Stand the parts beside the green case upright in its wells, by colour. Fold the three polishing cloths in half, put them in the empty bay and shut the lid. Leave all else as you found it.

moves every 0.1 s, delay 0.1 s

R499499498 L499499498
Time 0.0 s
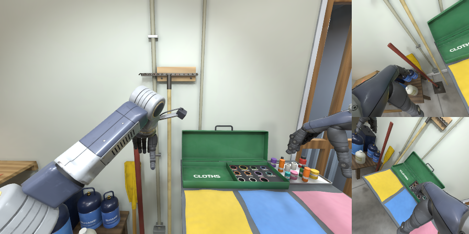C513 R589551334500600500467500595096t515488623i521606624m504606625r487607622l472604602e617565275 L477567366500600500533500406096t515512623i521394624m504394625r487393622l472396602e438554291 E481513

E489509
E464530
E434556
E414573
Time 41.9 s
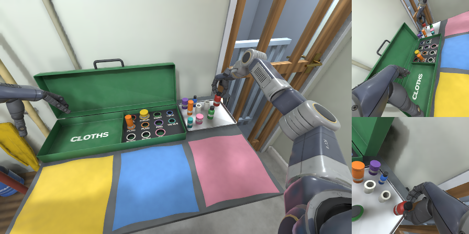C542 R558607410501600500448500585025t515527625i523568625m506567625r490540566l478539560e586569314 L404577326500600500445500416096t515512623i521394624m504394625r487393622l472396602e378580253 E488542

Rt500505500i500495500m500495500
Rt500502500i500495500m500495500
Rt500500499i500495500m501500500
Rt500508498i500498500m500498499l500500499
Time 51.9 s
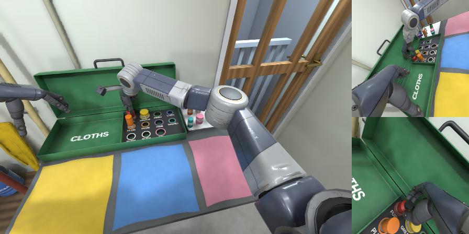C542 R448608378500600500448500585029t516525625i524569625m506568625r490542559l479539554e534562322 L404577326501600500445500416096t515512623i521394624m504394625r487393622l472396602e378579253 E488542

Ri499500500r500500503
Rm501501500r500500502l501500502
Rr500500502l501500502
Rr500500502
R502499499r500500502l500500502
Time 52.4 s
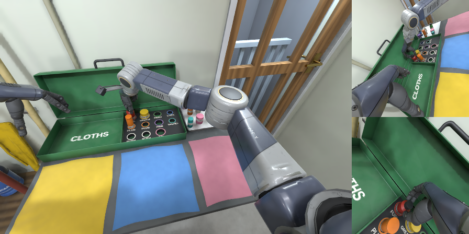C542 R448607378500600500448500585029t515525625i523568625m507569625r490541564l479539559e534562322 L404577326501600500445500416096t515512623i521394624m504394625r487393622l472396602e378579253 E488542

R502498499t500497499i500504500m500503500
R502495499t500494499i500507500m500506500r500499501
R501491499t500494500r500499501
R501484499
R504478499e500488499
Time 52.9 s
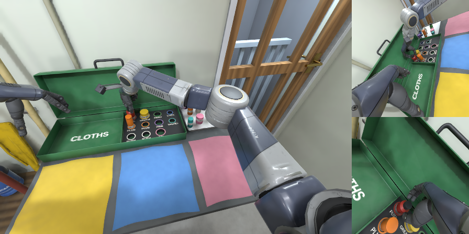C542 R448605378500600500448500585041t515519624i523575625m507575625r490540566l478539560e534560322 L404577326501600500445500416096t515512623i521394624m504394625r487393622l472396602e378579253 E488542

R515479499e510489502
R526484500e521493504
R536492502e532497504
R542497502e538500503
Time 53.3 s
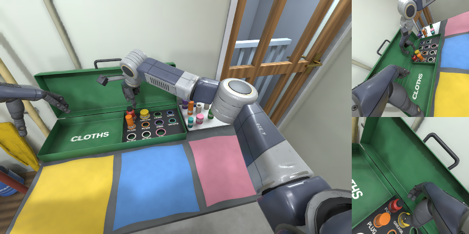C542 R456597378500600501448500585042t515518625i523575625m507575625r490540566l478539560e544556323 L404577326501600500445500416096t515512623i521394624m504394625r487393622l472396602e378580253 E488542

R544499502e539501501
R544499502
R544499501
R544500501
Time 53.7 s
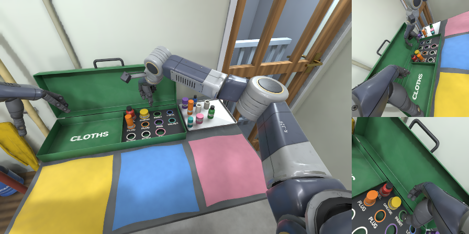C542 R475596380500600501448499585042t515518625i523575625m507575625r490540566l478539560e562557323 L404576326501600500445500416096t515512623i521394624m504394625r487393622l472396602e378579253 E488542

R543499502
R543500502e533502491
R544500502e533501489
R544499503
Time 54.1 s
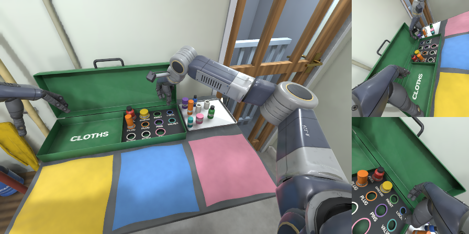C542 R494597381500600501448499585042t515518625i523575625m507575625r490540566l478539560e577559318 L404577326501600500445500416096t515512623i521394624m504394625r487393622l472396602e378579253 E488542

R542499507
R540500512
R539500516e515504492
R538500519e511502494
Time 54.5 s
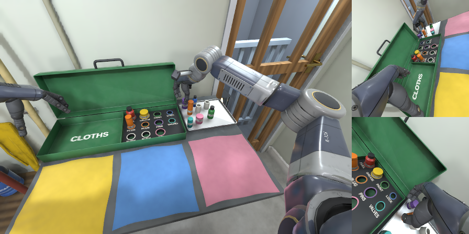C542 R512597385500600500448500585042t515518625i523575625m507575625r490540566l478539560e587562314 L404577326500600500445500416096t515512623i521394624m504394625r487393622l472396602e378580253 E488542

R538499520e507502496
R538499520
R538499520
R537500519
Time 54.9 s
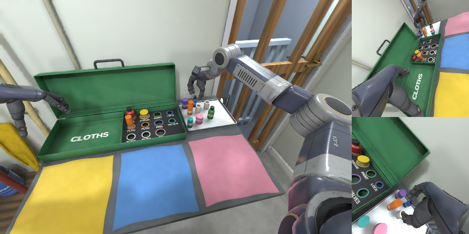C542 R529597394500600500448500585042t515518625i523575625m507575625r490540566l478539560e590563312 L404577326500600500445500416096t515512623i521394624m504394625r487393622l472396602e378580253 E488542

R533506516
R526513513
R515524508e499511501
R506534503e500514500
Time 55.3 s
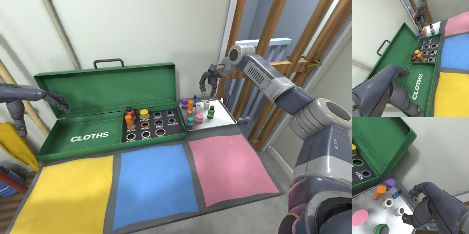C542 R542601401500600500448500585042t515518625i523575625m507575625r490540566l478539560e591567312 L404577326500600500445500416096t515512623i521394624m504394625r487393622l472396602e378580253 E488542

R502533500
R500526498
R500518498
R500510499
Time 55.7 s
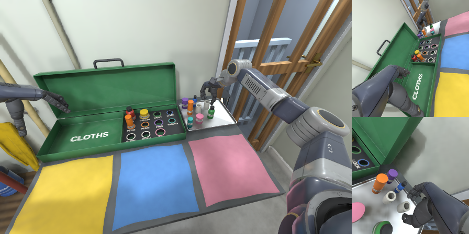C542 R543615402500600500448500585042t515518625i523575625m507575625r490540566l478539560e591573311 L404577326500600500445500416096t515512623i521394624m504394625r487393622l472396602e378579253 E488542

R500504499
hold
hold
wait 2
R499499498
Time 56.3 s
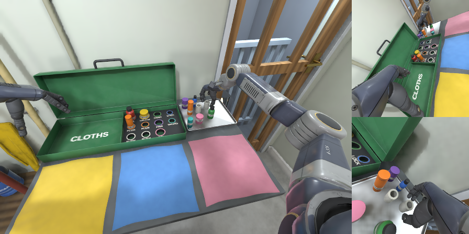C542 R543617402500600500448500585042t515518625i523575625m507575625r490540566l478539560e591574311 L404577326500600500445500416096t515512623i521394624m504394625r487393622l472396602e378580253 E488542

hold
R500499499
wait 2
Rt500506500i500496500m500496500
Rt500507500m500495500
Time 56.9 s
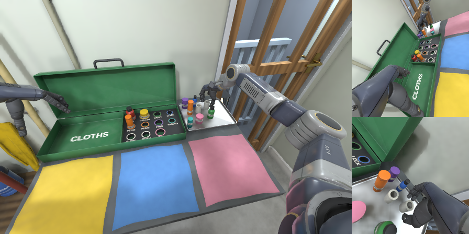C542 R542617402500600500448500585040t515519625i523574625m507574625r490540566l478539560e591574311 L404577326500600500445500416096t515512623i521394624m504394625r487393622l472396602e378580253 E488542

Rt500506500i500496500
Rt500505500i500496500m500495500
Rt500505500i500496500m500495500
Rt500505500i500496500m500495500
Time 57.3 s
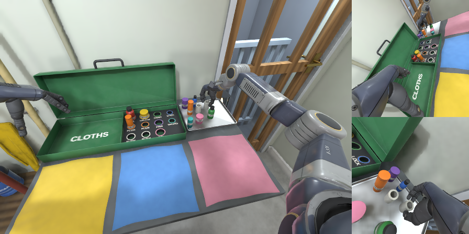C542 R542617402500600500448500585027t515527625i523569625m507568625r490540566l478539560e591574311 L404577326500600500445500416096t515512623i521394624m504394625r487393622l472396602e378580253 E488542

Rt500505500i500496500m500495500
Rt500500499i500496500m499500500
Rt500505498i500499499m500498499
Rt501512497i500497499m500495498r500500498l501501498
Rt501517495i499495498m500493497r500500497
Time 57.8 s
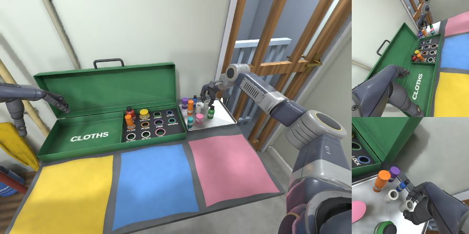C542 R542617402500600500448500585024t515528624i524567625m506566625r490540566l478539560e591574311 L404577326500600500445500416096t515512623i521394624m504394625r487393622l472396602e378580253 E488542

Rt501512497i499495499m499494498r500500497l501501497
Rr500500497
Ri499494499r500500497l501500498
Rm500494498r500500497l500500498
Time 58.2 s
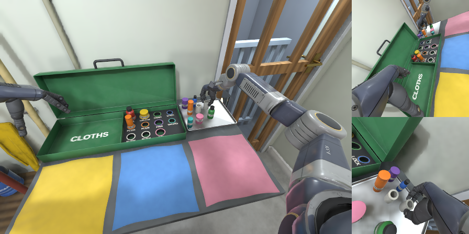C542 R542617402500600500448500585022t516530624i523567625m506566625r490540562l479540556e591574311 L404577326500600500445500416096t515512623i521394624m504394625r487393622l472396602e378580253 E488542

hold
Rr500501497l500500498
R500498499
R500495499t500511497r500501497l500501498
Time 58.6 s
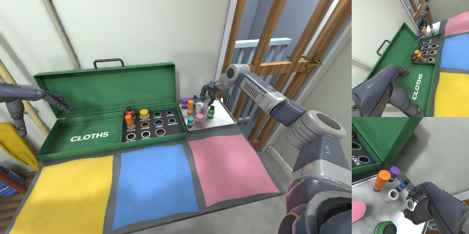C542 R542616402500600500448500585022t516530624i523567625m506566625r490541559l479540554e591574311 L404577326500600500445500416096t515512623i521394624m504394625r487393622l472396602e378580253 E488542

R500491499
R500483498
R500474498r500501499l500501498
R500465499
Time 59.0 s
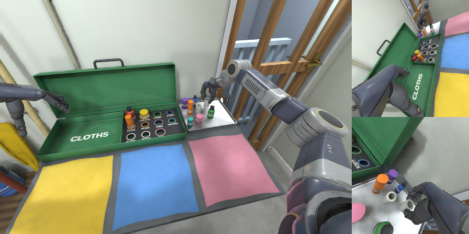C542 R542609402500600500448500585022t515530624i523567625m506566625r490542557l478541552e591571311 L404577326500600500445500416096t515512623i521394624m504394625r487393622l472396602e378580253 E488542

R499460498e495476505 Le500499501
R493465494
R485473489500499500500
R474485483
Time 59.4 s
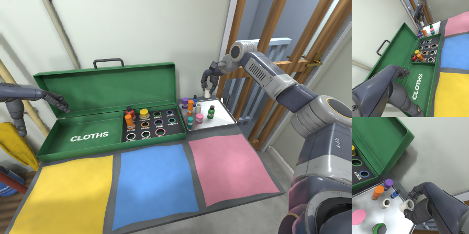C542 R539594400500600500447500585022t515530624i523567625m506566625r490542556l478542551e590562312 L404577326500600500445500416096t515512623i521394624m504394625r487393622l472396602e378579253 E488542

R466495479499498500500
R463499477e495497503
R463500476500498500500r499501499e496495502
R463500475500497500500t501512497i499493498m500493498e493496504
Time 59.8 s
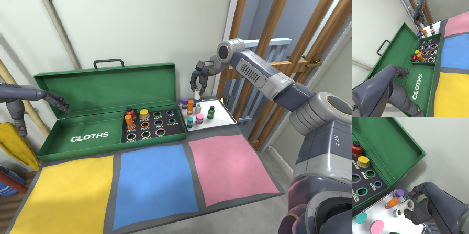C542 R523594390500600500445500583022t515530624i523567625m506566625r490542556l478542551e589561313 L404577326500600500445500416096t515512623i521394624m504394625r487393622l472396602e378580253 E488542

R463500475t501513496m500493497e491498505
R463499476500498500500t501514496i499492498m500492497e489498506
R463499477500497500500t501515496e486495507
R463499477t501516495
